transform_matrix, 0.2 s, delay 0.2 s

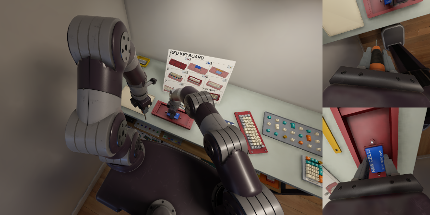R 446 136 885, 0 -1 -100, -100 1 0, 43. L 295 258 1115, 0 0 -100, -44 -90 0, 30. Base. Head 24 60. Camera 3 29 1755, 45 20 -87, 41 -91 0
right matrix: -0.008 -1.000 -0.001 0.446 -1.000 0.008 -0.007 0.136 0.007 0.001 -1.000 0.885; gripper: 0.043
left matrix: 0.899 -0.437 0.000 0.295 -0.437 -0.899 -0.002 0.258 0.001 0.002 -1.000 1.115; gripper: 0.030
base: 0.000 0.000 0.000
head: 0.420 1.050

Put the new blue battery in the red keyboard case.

right matrix: -0.008 -1.000 -0.001 0.446 -1.000 0.008 -0.006 0.135 0.006 0.001 -1.000 0.880; gripper: 0.033
left matrix: 0.899 -0.437 0.001 0.295 -0.437 -0.899 -0.002 0.258 0.001 0.001 -1.000 1.115; gripper: 0.000
